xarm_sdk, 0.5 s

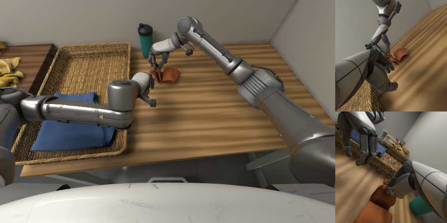R 684 58 870, 0 24 -97, -4 97 24, 0, tips 17 40 135, 24 55 136, 6 55 136, -11 51 132. L 535 84 863, 25 -5 -97, -95 19 -26, 38, tips 14 -23 134, 25 -77 135, 7 -78 135, -11 -78 132. Base. Head 0 58. Camera 125 1 1361, 52 0 -85, 0 -100 0
right.set_servo_cartesian([684.4, 57.9, 869.6, 166.0, 0.3, -177.8])
right.set_gripper_position(0)
right.move_thumb(16.7, 39.9, 135.1)
right.move_index(24.4, 54.7, 135.9)
right.move_middle(5.9, 55.2, 136.5)
right.move_ring(-11.0, 51.4, 131.8)
left.set_servo_cartesian([535.1, 83.9, 862.6, -165.0, -0.1, -101.7])
left.set_gripper_position(312)
left.move_thumb(14.1, -23.5, 133.8)
left.move_index(24.5, -77.5, 135.4)
left.move_middle(6.6, -78.0, 135.5)
left.move_ring(-11.4, -78.0, 131.8)
base.move(0.0, 0.0, 0.0)
head.move(0.1, 58.1)

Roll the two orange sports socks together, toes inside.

right.set_servo_cartesian([687.6, 26.1, 874.4, 160.0, -0.1, -180.4])
right.move_thumb(18.7, 60.9, 127.2)
right.move_index(21.8, 42.2, 131.2)
right.move_middle(5.6, 47.7, 132.8)
right.move_ring(-11.0, 51.3, 131.8)
left.set_servo_cartesian([535.1, 83.8, 862.5, -165.0, -0.1, -101.6])
left.set_gripper_position(315)
left.move_thumb(13.7, -23.1, 133.9)
left.move_index(24.9, -77.9, 135.1)
left.move_middle(6.3, -77.3, 135.0)
left.move_ring(-11.4, -77.6, 131.6)
base.move(0.0, 0.1, 0.0)
